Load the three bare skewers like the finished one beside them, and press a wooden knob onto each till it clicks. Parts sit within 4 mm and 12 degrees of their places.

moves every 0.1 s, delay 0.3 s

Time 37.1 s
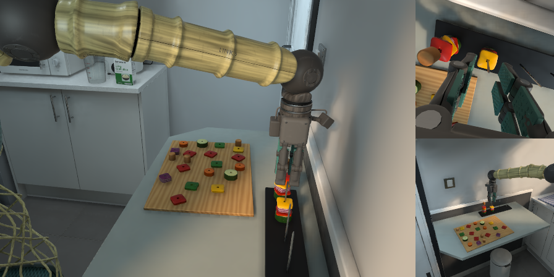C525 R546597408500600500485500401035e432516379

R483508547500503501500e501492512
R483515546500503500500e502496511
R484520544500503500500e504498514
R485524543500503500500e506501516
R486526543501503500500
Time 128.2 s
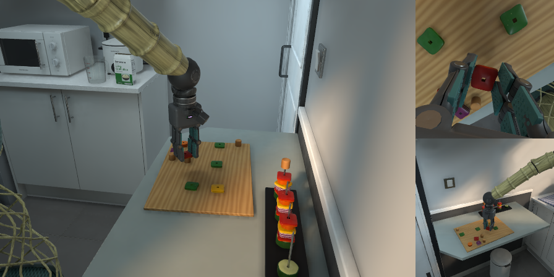C525 R486612458501600500414501449033e420486385

R528488456500487500500e496513475
R528490456499488499500e497514478
R528492456499488499500
R529492455500488499500
R528493457500488500500e500516486
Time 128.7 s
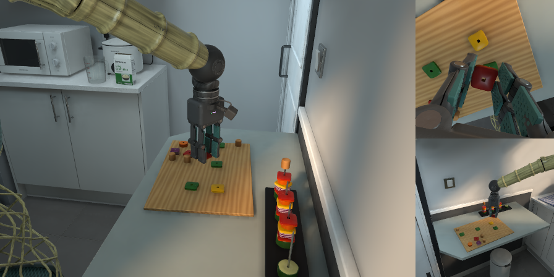C525 R501602435499600501428500430033e416492368

R528494456499487500500e502518487
R529495455499487499500e503517490
R528496456500488499500e504516493
R528496457500488499500e506517496
R528497457499488499500e509518499
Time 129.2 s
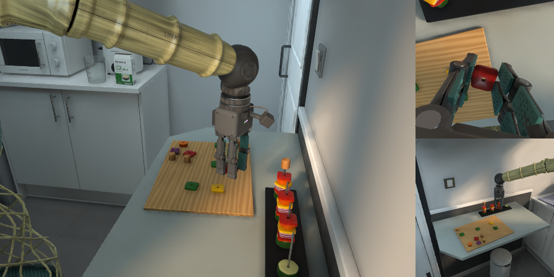C525 R516598413499600501444500417033e416501359

R528498455499488499500e509519500
R528499456500488499500
R528499456500488499500
R527498459499489499500
R524499464499492499500
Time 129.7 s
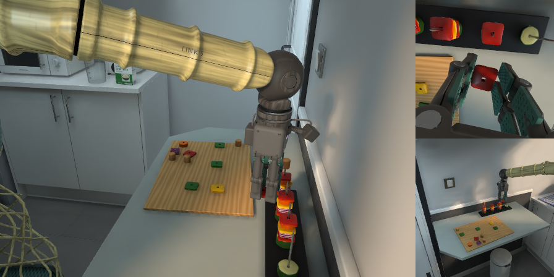C525 R533596385500600500468500405033e420511357

R518499473499495499500
R511500485
R505499494
hold
hold
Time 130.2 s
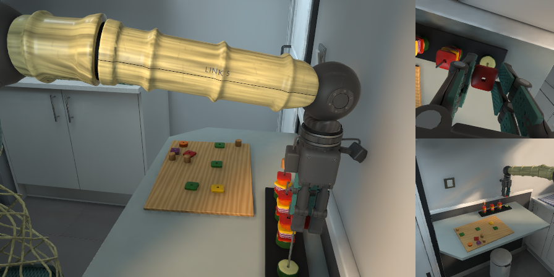C525 R547596364500600501485501401033e427522363

hold
hold
hold
R495499502
R491500502e492496488
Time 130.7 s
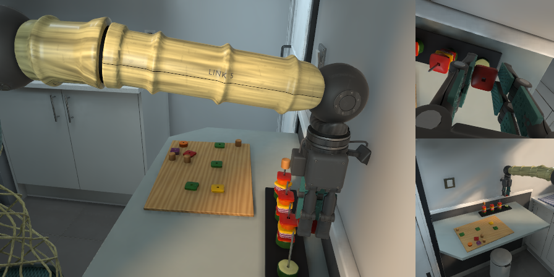C525 R548596362500600500485500401033e429523364

R488500502
R487501502
R491502502
R495504502
R497506501
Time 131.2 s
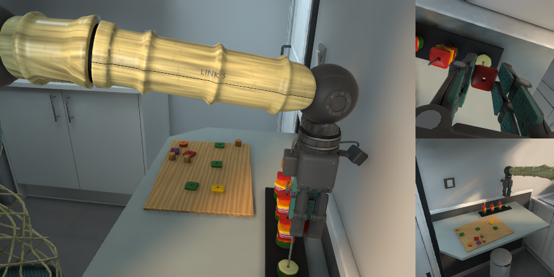C525 R544596363500600500485500401033e426522360

R499507501
R499510501
R500515501
R500525501
R500533501
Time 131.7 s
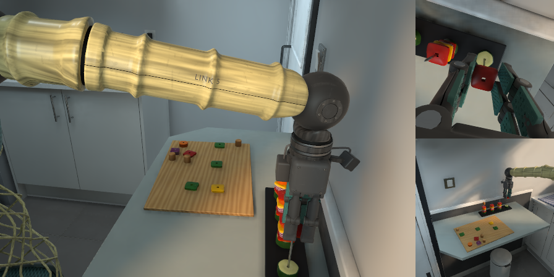C525 R542600363500600500485500401033e424521357

R499534500e505517498
R499529500e503515498
R499520501e502510499
R499513502
R499507501
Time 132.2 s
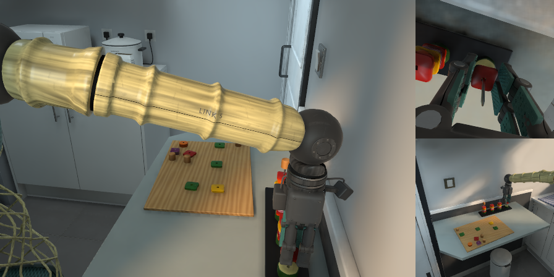C525 R542615363500600500485500401033e426527358

hold
hold
hold
hold
hold
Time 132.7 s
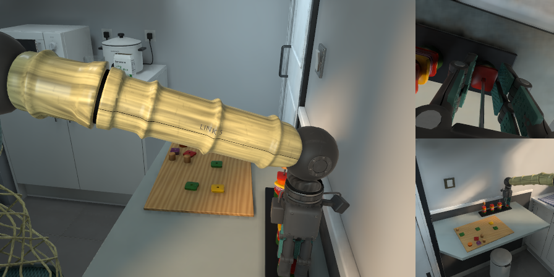C525 R542621363500600500485500401033e426530357

R500499501500500500512
hold
hold
hold
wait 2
R499491501
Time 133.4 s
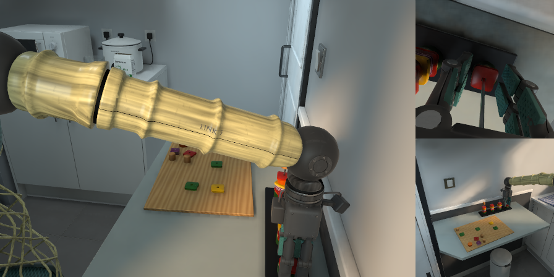C525 R543621363500600500485500401045e427530358

R499482501
R499468501
R499456501500500500490
R497448505e493477499
R494449512e492477498
R488456523499499500500e489475496
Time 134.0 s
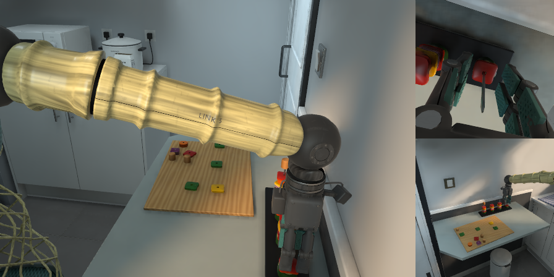C525 R542613363500600500485500401045e425527357

R481466534
R477478542500499501500
R474488547
R474497549500498501500e490484497
R473501550e493488498
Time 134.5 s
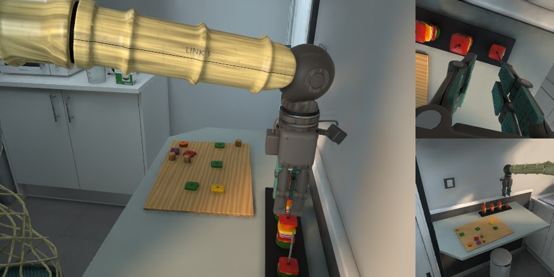C525 R537589372501600500486500401035e419512355

R473505549e495489501
R473508550501499500500e497489504
R473510550501498500500e499491506
R474512549501498501500e502493508
R474513548e504494511
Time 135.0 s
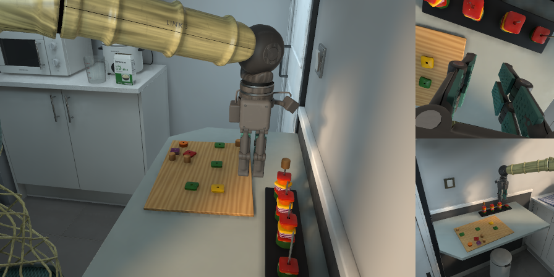C525 R523587398500600499488499401035e414503354

R474514549500499501500e505494513
R474515549500498500500e506495514
R475515548e507494516
R474516548501499500500e508495519
R474517547501498501500e509496521
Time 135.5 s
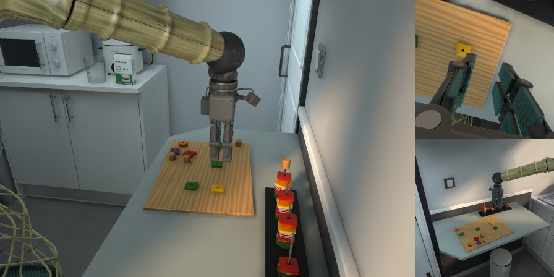C525 R508594425500600499491499400035e415498360

R475517547e510497523
R475517547500499500500e511496526
R474518547500499500500e512498527
R474518547501498500500e512499529
R475518546e512499531
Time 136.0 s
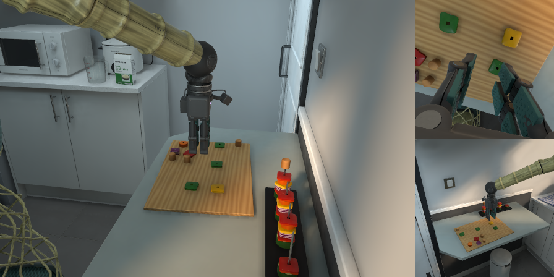C525 R494603451500600500494500400035e420495371

R476519545500499500500e512500533
R476518544500499500500e511501534
R478516540e509502531
R484511529
R490507517
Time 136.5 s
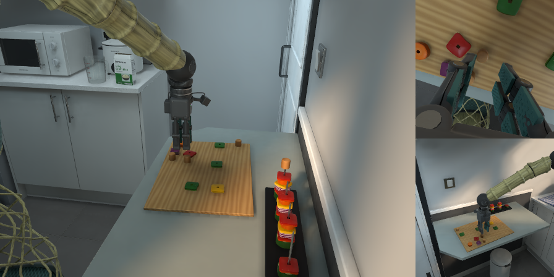C525 R481613476500600499496499400035e426494389

R496503507
hold
hold
hold
hold
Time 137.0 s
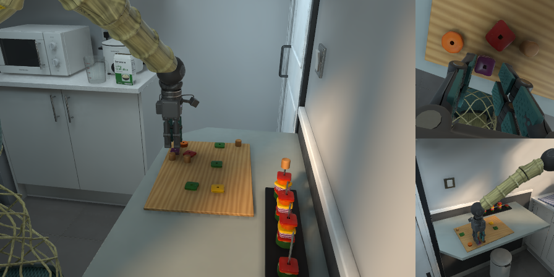C525 R473619490500600500497500400035e429494400

R500503501500498500500
R500507501500496500500
R500512501
R500515501500499500500
R499513501
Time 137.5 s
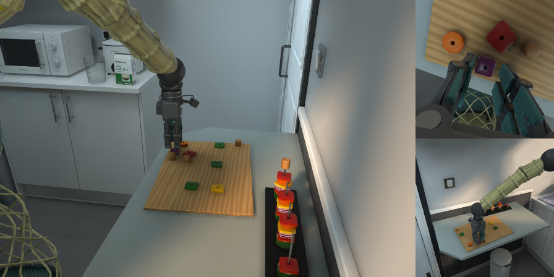C525 R473620490500600500499500400035e429494400

R500508500
R500504500
hold
hold
R500499500500500500490
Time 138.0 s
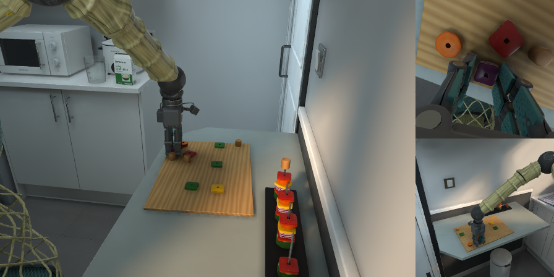C525 R473626490500600500501500400035e431497402

hold
hold
hold
hold
hold
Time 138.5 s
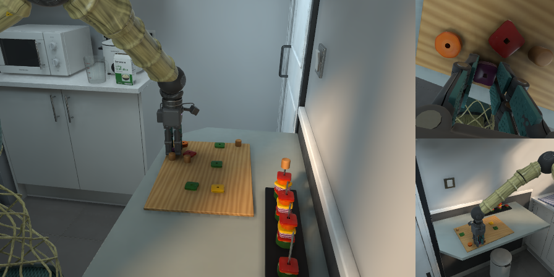C525 R473626490500600500501500400028e431497402

R499493500e499500495
R500485500
R502474496
R505468490
R513469477500501500500e489491474
R520473464e490498466
R525480456500501501500e490501465
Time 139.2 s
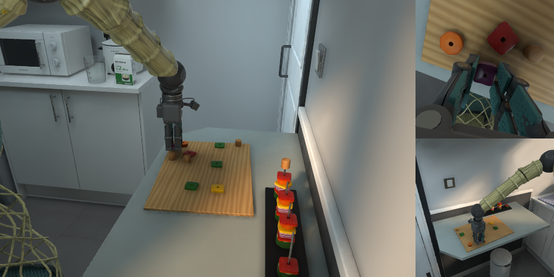C525 R474620489500600500501500400028e429495400

R526485454500502500500e490502467
R525488455500502500500e491505469
R526489455500502500500e491506471
R526492453499502500500e492507474
R527493453499502500500e493508476
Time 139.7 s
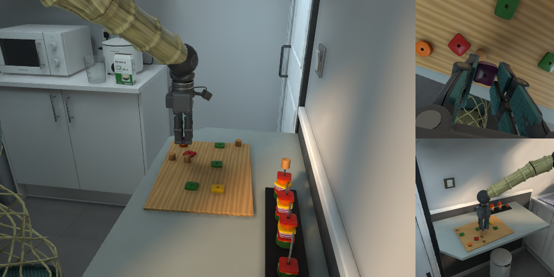C525 R483607472500600500499500400028e424493383

R526494454e493508478
R526494454500502500500e493508479
R525495454e494508482
R526495453499502499500e495509483
R526496454499502499500e497510485
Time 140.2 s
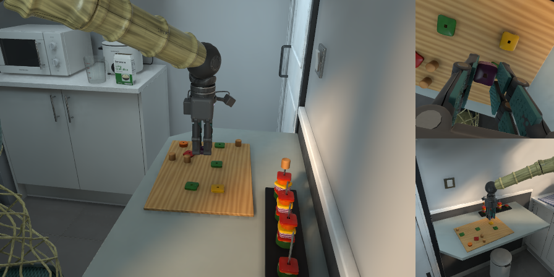C525 R499602444499600500495500400028e419497368

R526495454e498510488
R526496454499502500500e499511490
R526496455e500512492
R527496454500502499500e501510494
R526496454500502499500e503511496
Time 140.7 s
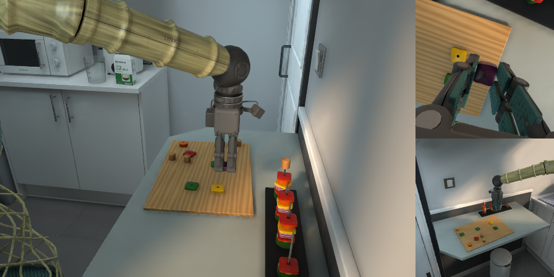C525 R512600421500600501492501400028e417503358

R526496454e505513498
R526496455499502499500e508514501
R526496454e508514503
R526496454499502500500e510516507
R525496456e513518510
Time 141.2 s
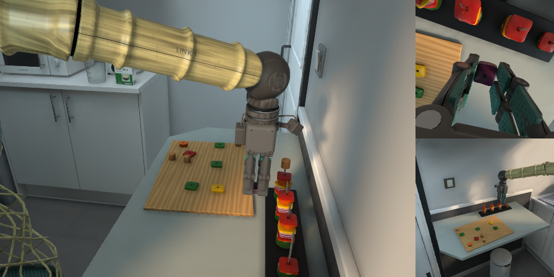C525 R529598392500600501489501401028e418510355

R523496462499501499500
R516497473
R509498484
R504498493
hold
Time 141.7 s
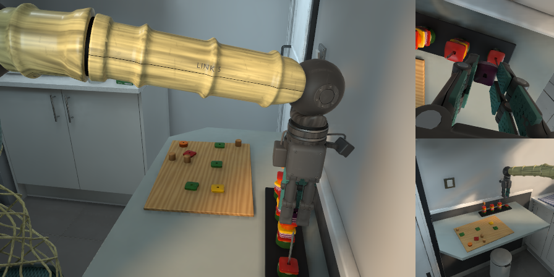C525 R543596367499600501486500401028e424519359

hold
hold
R496500502
R492500503
R489499503
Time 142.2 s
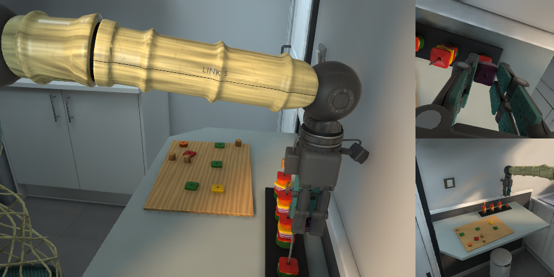C525 R546595362500600500485500401028e426521361

R488500502
R491503502
R496504502
R498506501
R499508501
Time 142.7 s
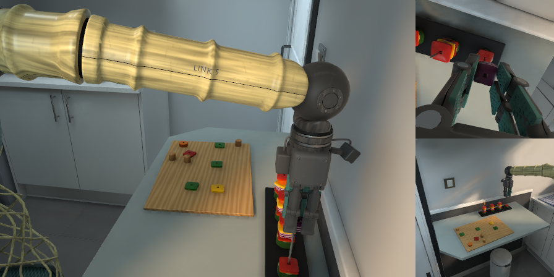C525 R542596363500600500485500401028e423519357

R499510501
R499514501
R500524501e503514498
R500532500
R500532500
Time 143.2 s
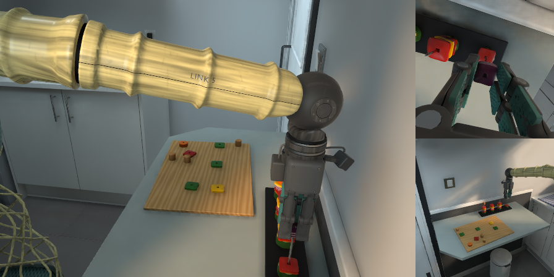C525 R540600364500600500485500401028e422519356

R500524501
R499515501
R498510501
hold
R500502500
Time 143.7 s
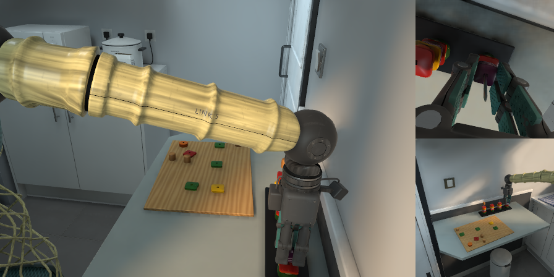C525 R541615363500600500485500401028e424526356

hold
hold
R499499501500500500511
hold
hold
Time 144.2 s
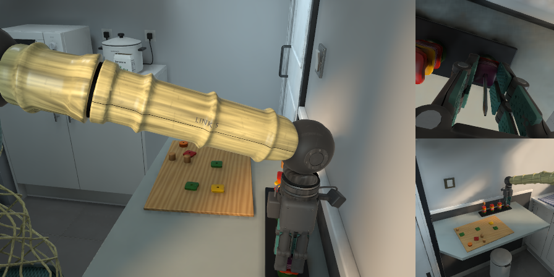C525 R541618363500600500485500401028e425528356

hold
hold
hold
R499492501
R500483501
R500469501
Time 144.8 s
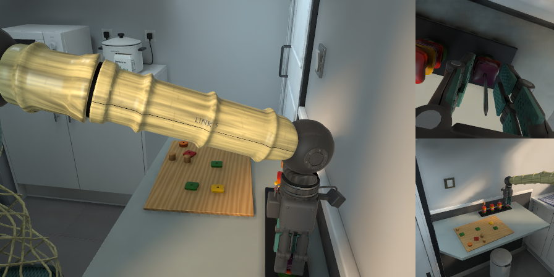C525 R540618363500600500486500401039e425528356

R499458502500500500507e494484498
R496452507e493481497
R493456514
R489466527500499500500
R484478538500498500500
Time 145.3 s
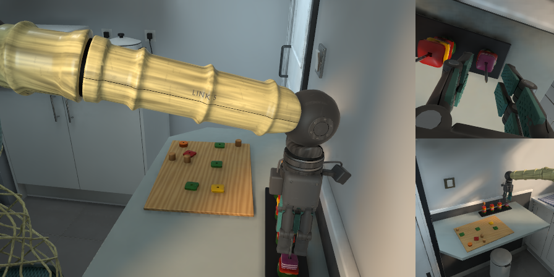C525 R540604364500600500485500401046e423522355

R480491545500497501500e492484498
R479501548500497501500e495490499
R480510549
R480515548500498500500
R479517548500497500500e501495505
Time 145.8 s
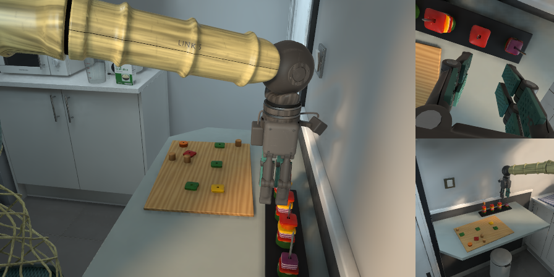C525 R532591382500600500489500401046e418511354

R480519547501497501500e504499507
R481523545501497501500e506500510
R481525544e507500511
R481526544500498500500e508500513
R482525544501497500500e510502515
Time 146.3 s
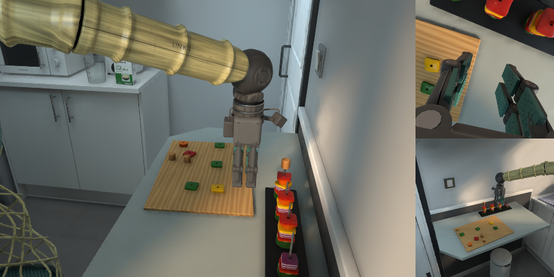C525 R521600408500600500493500400046e418507357

R482525541501497500500e510503515
R484524536e510503515
R489518525500499500500e508503512
R493511516e505503507
R497504507
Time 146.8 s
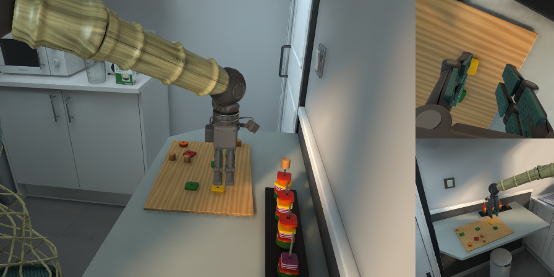C525 R511615431500600500498500400046e423507365

R499501502
hold
hold
R500503500
R499508500500501500500
R499513500
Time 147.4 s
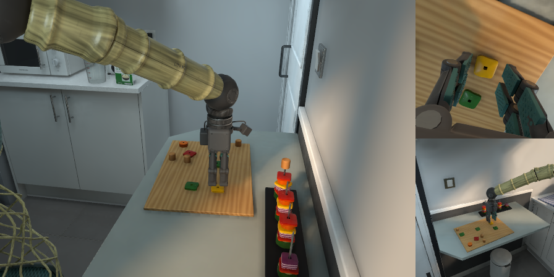C525 R509619437500600500499500400046e425508369

R500515500
R500513500
R500509500
hold
hold
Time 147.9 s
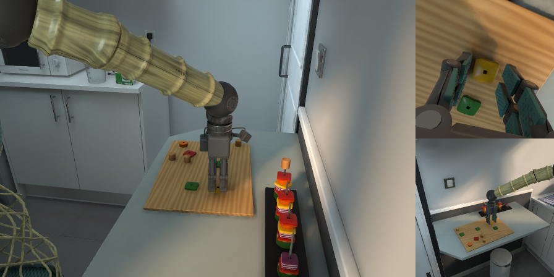C525 R509624436500600500498500400046e426510370

R499499501500500500485
hold
hold
hold
hold
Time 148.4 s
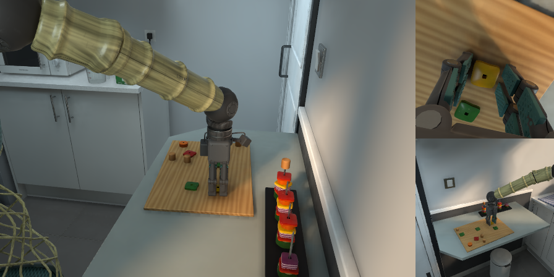C525 R509627436500600500498500400040e427511370

hold
R500493500
R500485500e496496496
R502472497e493492493
R504462491e490487491
R510460480500501500500e488487488
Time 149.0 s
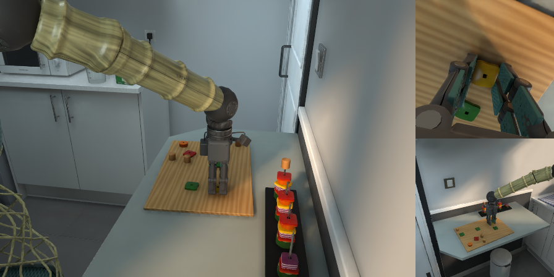C525 R509626436500600500498500400033e427510370

R515465469500502500500e489493486
R520472461500503500500e491498486
R522478456e493502487
R523483455500502500500e496505489
R523486455499503500500e498507491
